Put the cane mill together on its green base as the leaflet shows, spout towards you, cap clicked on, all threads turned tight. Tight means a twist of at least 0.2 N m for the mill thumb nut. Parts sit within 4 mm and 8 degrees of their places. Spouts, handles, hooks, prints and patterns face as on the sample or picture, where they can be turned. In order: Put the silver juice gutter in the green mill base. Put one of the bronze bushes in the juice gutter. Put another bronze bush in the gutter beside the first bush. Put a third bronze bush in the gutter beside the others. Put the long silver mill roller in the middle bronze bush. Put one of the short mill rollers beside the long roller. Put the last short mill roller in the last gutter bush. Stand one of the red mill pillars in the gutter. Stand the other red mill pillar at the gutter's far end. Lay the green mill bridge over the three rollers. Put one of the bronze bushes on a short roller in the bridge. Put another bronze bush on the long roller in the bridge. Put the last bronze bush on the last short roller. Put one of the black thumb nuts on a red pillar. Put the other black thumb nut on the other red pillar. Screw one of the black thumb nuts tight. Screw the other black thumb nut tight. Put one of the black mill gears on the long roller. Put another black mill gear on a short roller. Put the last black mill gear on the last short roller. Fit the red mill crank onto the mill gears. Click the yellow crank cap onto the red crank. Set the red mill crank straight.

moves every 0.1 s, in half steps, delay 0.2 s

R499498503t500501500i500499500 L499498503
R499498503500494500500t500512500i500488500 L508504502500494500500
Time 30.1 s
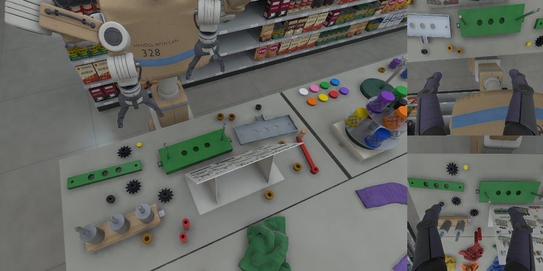C557 R448657367500600500594500535126t500426646i500574647e396571384 L505645418500600500407500464126t500575646i500426647e552565448

R498500501500484500500 L523516504500484500500
R497502499500472500500t500510499i500490499 L547534502500474500500
R495506496500466500500t500507499i500490499 L571552500500468500500
R495508496500462500500t500506500i500489500 L584564500500468500500
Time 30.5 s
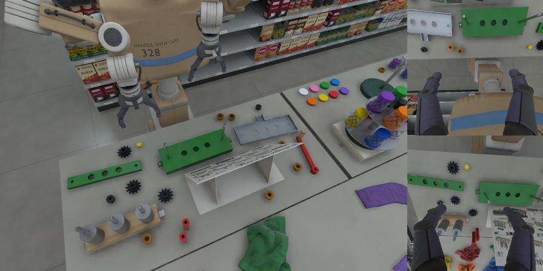C557 R447657367500600501589500545107t500438646i500561647e396571384 L510649418500600500411500455126t500575646i500426647e556567448

R494510494500462500500t500505500i500488500 L586568499500468500500
R492510493498462501500t500506500i500488500 L585570497499470498500
R490512494498460501500t500507500i500495500 L584570495499470498500
R490512494500460500500t500508500i500495500 L584568495499470498500
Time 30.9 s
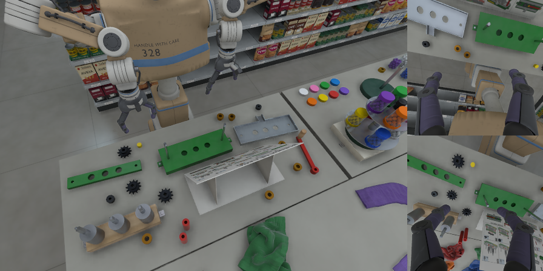C557 R446660365500600500572500570083t500447646i500546647e396572383 L530665417499600501425500434126t500575646i500426647e569578449

R490512494500460500500t500508500 L586570494499468498500e548552517
R491512491500462500500t500497500 L585570492499468498500e541548516
R491514491500462500500t500507500i500483498 L585570492497468499500
R491514491500462500500t500503500i500499500 L585570492497468499500
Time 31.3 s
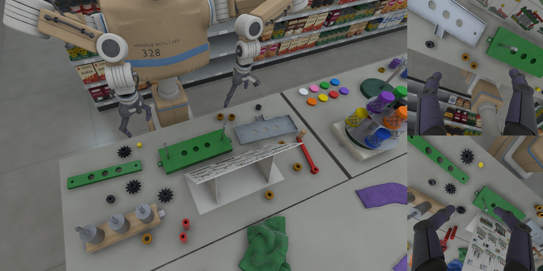C557 R445662363500600500553500585074t500453646i500543647e395573382 L545678416499600501439500421126t500575646i500426647e579588453

R490512494500462500500t500504500 L585568492499468498500
R489512492499460498500t500501500e497512490 L587568493499466498500
R489512492499460498500e497514490 L587566493499464498500
R489512492500462500500e499514489 L585566492499464498500
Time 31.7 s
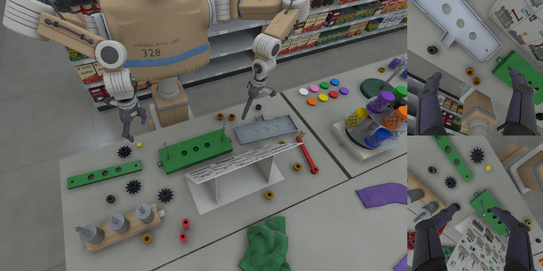C557 R443666361500600500524500597068t500457646i500541647e395574381 L565695414499600501461501408126t500575646i500426647e586599457

R489512492500462500500e500518487 L586566494499464498500e516558509
R491512491500462500500e500518487 L584566495496464497500e513556507
R491512491498462501500e499516489 L581570499496462497500
R490510494498462501500e499516489 L565568499496464497500
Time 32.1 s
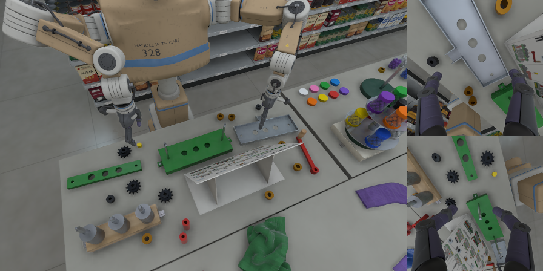C557 R442669359500600501500499600069t500457646i500542647e393577379 L581708414499600501483501401126t500575646i500426647e589610459

R490510494500460500500e497516490 L546566500499468498500
R493508495500464500500 L522546499499480498500
R494504497500470500500
R494500501500478500500 L497500499497498499500
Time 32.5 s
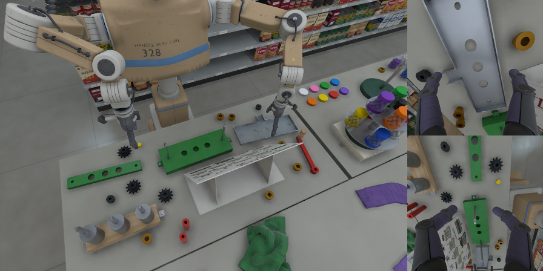C557 R441671357500600500473500596069t500457646i500542647e393579378 L592721414500600501505501400126t500575646i500426647e589618458

hold
hold
hold
hold
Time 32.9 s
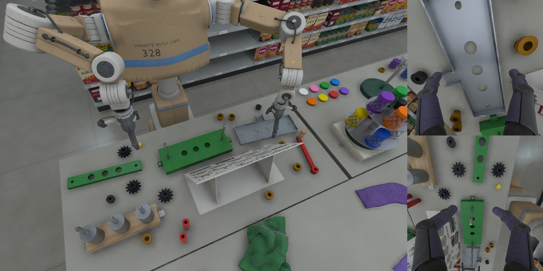C557 R440671357500600500464500593069t500457646i500542647e393579378 L592721414500600500506500400126t500575646i500426647e589619458

hold
hold
R495498503 L495494503
R495496503 L495492503
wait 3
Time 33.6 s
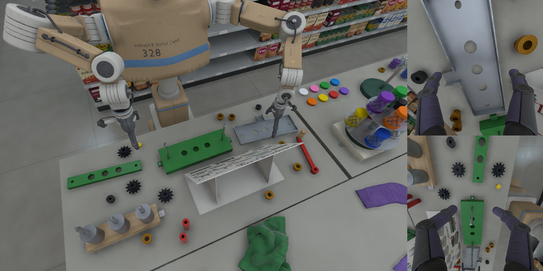C557 R440671357500600500464500593069t500457646i500542647e392579378 L592721414500600500506500400126t500575646i500426647e589618458

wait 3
L500512500
L502528499
L502538499
L498536501e492536490
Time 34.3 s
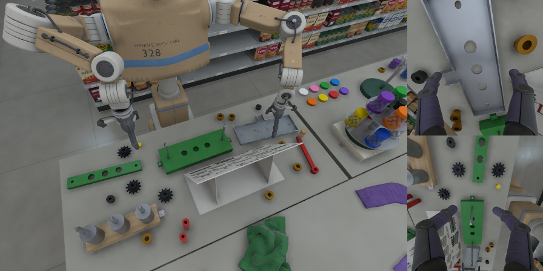C557 R440671357500600500464500593069t500457646i500542647e392579378 L592723413500600500506500400126t500575646i500426647e589620457

L494530501
L492520502
L493510499
hold
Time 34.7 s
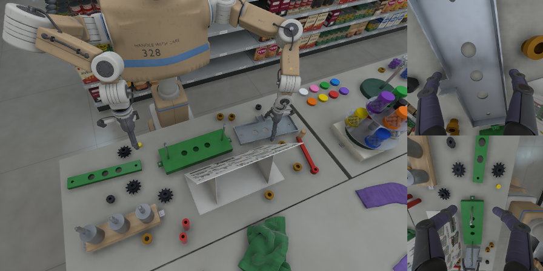C557 R440671357500600500464500593069t500457646i500542647e392579378 L592730413500600500506500400126t500575646i500426647e588626456

hold
hold
Lt500488500i500512500
hold
Lt500489500i500511500
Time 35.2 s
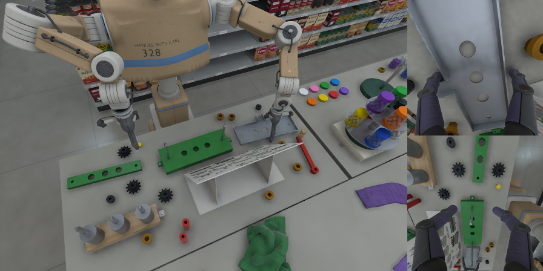C557 R440671357500600500464500593069t500457646i500542647e392579378 L591731413500600500506500400126t500571647i500429647e588626456

Lt500496500i500511500
Lt500491503i500520503
Lt500476504i500541501
Lt500462501i500557494
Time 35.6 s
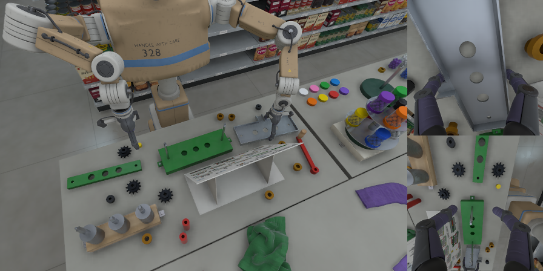C557 R440671357500600500464500593069t500457646i500542647e392579378 L591731413500600500506500400109t500564647i500439647e588626456

Lt500461501i500556494
Lt500458498i500558491
hold
hold
R497498504
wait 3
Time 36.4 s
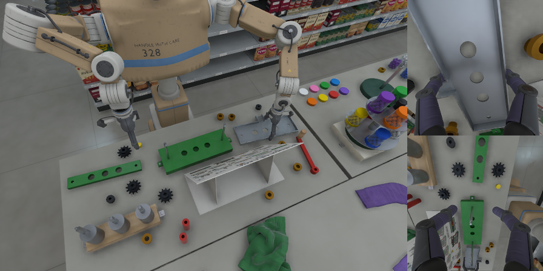C557 R440671357500600500464500593069t500457646i500542647e392579378 L591731413500600500506500400107t500562647i500439647e588626456

L499498503
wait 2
L496464502
L492430502
L481398499
R495498503 L470382500501502502500
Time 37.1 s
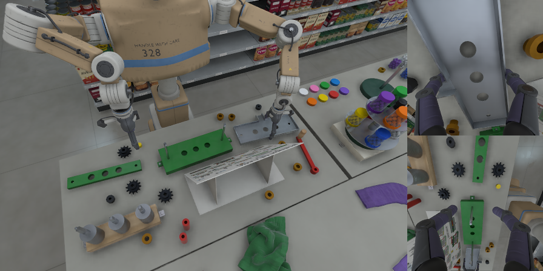C557 R440671357500600500464500593069t500457646i500542647e392579378 L591726413500600500506500400107t500562647i500439647e589623458

L465374499499504503500
L464374497500506504500
L461380496e490434499
L454382491502502504500e483428489
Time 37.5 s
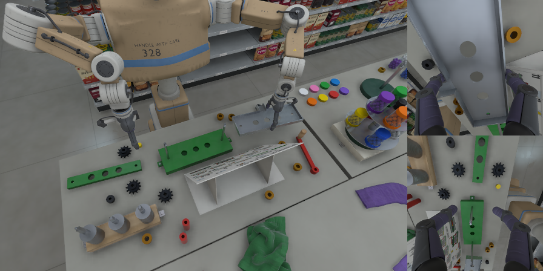C557 R440671357500600500464500593069t500457646i500542647e392579378 L585700413498600499503499400107t500562647i500439647e591611462

L439394483e472422479
L423410476502498504500e466434466
L408428468e457440455
L398446464501496502500e452454446
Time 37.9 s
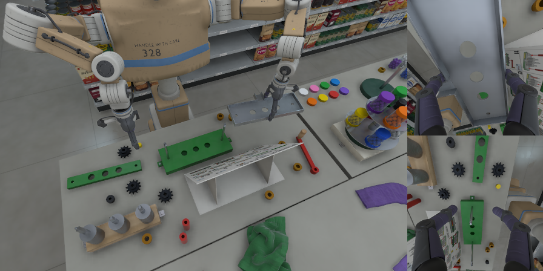C557 R440671357500600500464500593069t500457646i500542647e392579378 L574682409497600500503500400107t500562647i500439647e586597460

L390464457499494503500e448468437
L390478457499494503500e446486434
L387488457499494503500t500461498i500560490e441494430
L388492458499494503500e437498430
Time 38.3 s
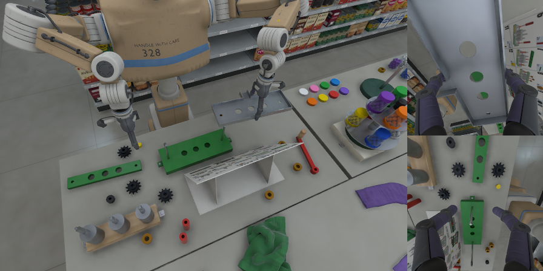C557 R440671357500600500464500593069t500457646i500542647e392579378 L551675400496600500507500400107t500562647i500439647e577590449

L387498457499494503500e430502431
L388502458499494503500e425508434
L388508458499494503500e417512436
L391510459499494503500
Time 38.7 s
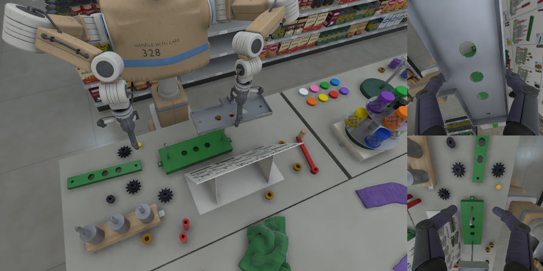C557 R440671357500600500464500593069t500457646i500542647e392579378 L528676390495600500512500401107t500562647i500439647e563590435

L394516460
L396520459498496501500
L411526467498494501500
L429528475
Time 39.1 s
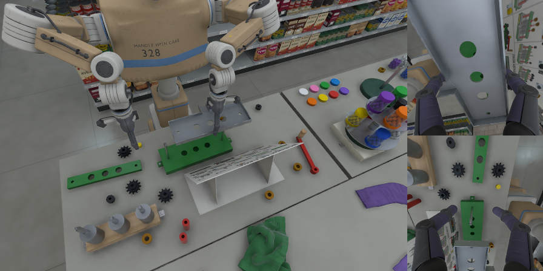C557 R440671357500600500464500593069t500457646i500542647e392579378 L509680382495600500515501401107t500562647i500439647e545594424

L463518486
hold
L504496503
hold
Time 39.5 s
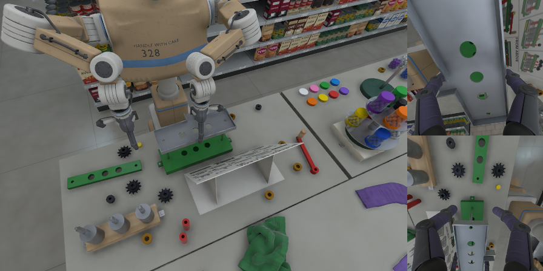C557 R439671357500600500464500593069t500457646i500542647e392579378 L499685378495600500517501401107t500562647i500439647e535598420

hold
hold
L502494504
L505494504
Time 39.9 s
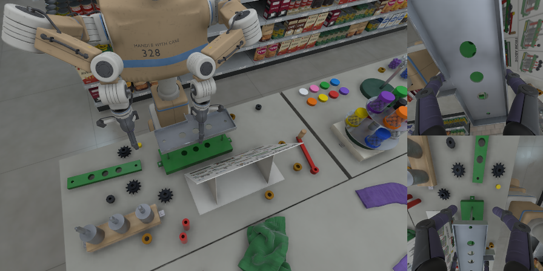C557 R439671357500600500464500593069t500457646i500542647e392579378 L499685378495600499517500401107t500562647i500439647e535598420

hold
L503494505
hold
hold
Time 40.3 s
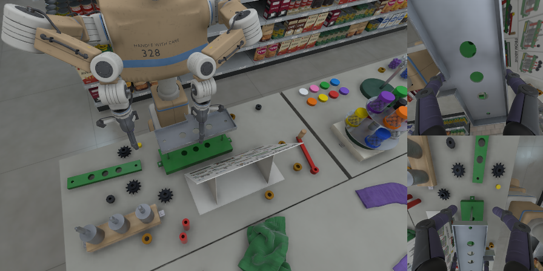C557 R439671357500600500464500593069t500457646i500542647e392579378 L500685378495600499517500401107t500562647i500439647e536598420

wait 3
L502506504499498503500
L502514504500498504500
L502512504
L502502504
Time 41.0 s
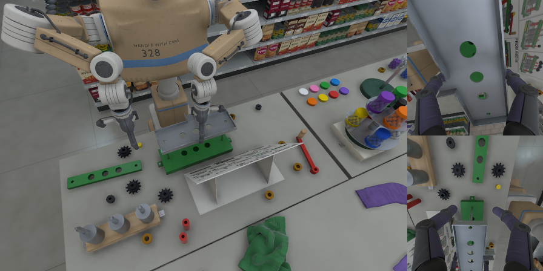C557 R439671357500600500464500593069t500457646i500542647e392579378 L500687378493600500518501402107t500562647i500439647e537599420

hold
hold
hold
L501496502
L501498502
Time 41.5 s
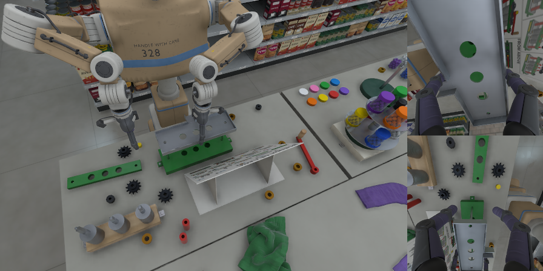C557 R439671357500600500464500593069t500457646i500542647e392579378 L500688378493600499518501402107t500562647i500439647e537600420

L499500503
hold
L504496503
L505496504
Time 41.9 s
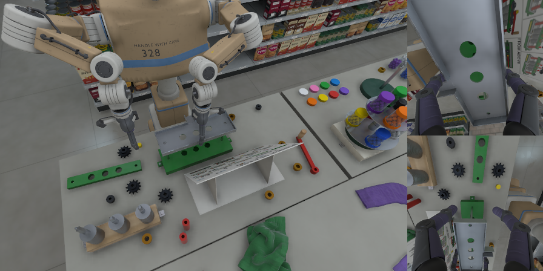C557 R439671357500600500464500593069t500457646i500542647e392579378 L500689378493600499518501402107t500562647i500439647e537600419

hold
L501498506
L499496507
L498496505
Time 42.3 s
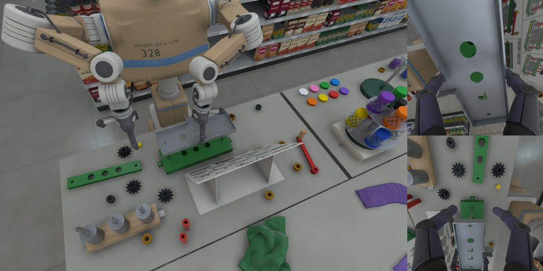C557 R439671357500600500464500593069t500457646i500542647e392579378 L500689378493600499518501402107t500562647i500439647e537601419

L498496501
L501500502
L502502504
hold
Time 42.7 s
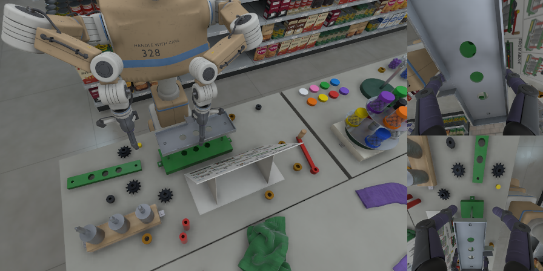C557 R439671357500600500464500593069t500457646i500542647e392579378 L500690378493600499518501402107t500562647i500439647e537601419

hold
hold
hold
hold
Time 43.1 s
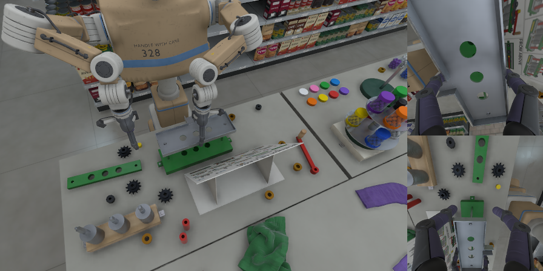C557 R439671357500600500464500593069t500457646i500542647e392579378 L500690378493600499518501402107t500562647i500439647e537602419

hold
L502500504
L500506504
L500508504
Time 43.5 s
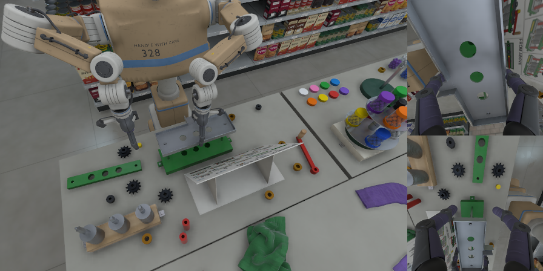C557 R439671357500600500464500593069t500457646i500542647e392579378 L500690378493600499518501402107t500562647i500439647e537602419

L499504503
L499502503
L499500503
L502498504
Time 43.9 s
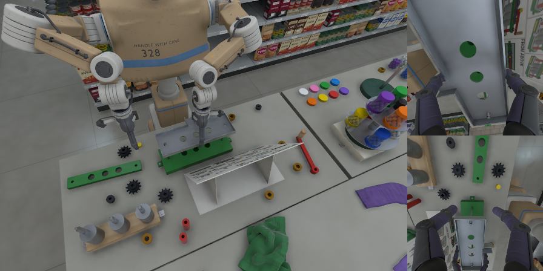C557 R439671357500600500464500593069t500457646i500542647e392579378 L499693378493600499518501402107t500562647i500439647e537603419

L504496503
L505496504
L503496505
L501496506
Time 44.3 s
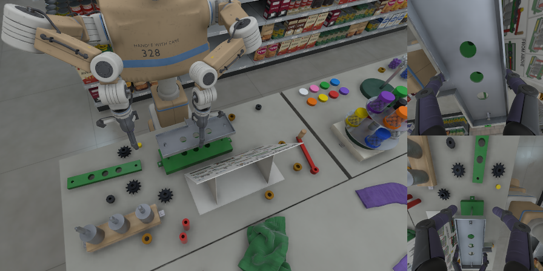C557 R439671357500600500464500593069t500457646i500542647e392579378 L500693378493600499518501402107t500562647i500439647e537604419

L498496505
L497496504
L498496501
L501500502
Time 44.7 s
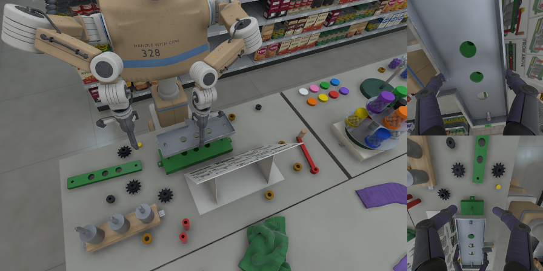C557 R439671357500600500464500593069t500457646i500542647e392579378 L499694378493600499518501402107t500562647i500439647e537604419

L502502504
hold
L502496504
hold
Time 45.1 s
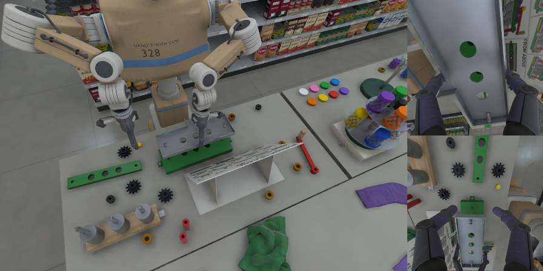C557 R439671357500600500464500593069t500457646i500542647e392579378 L500695378493600499518501402107t500562647i500439647e537605418

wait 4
L502516504
L502540504
L502554504
L500554504
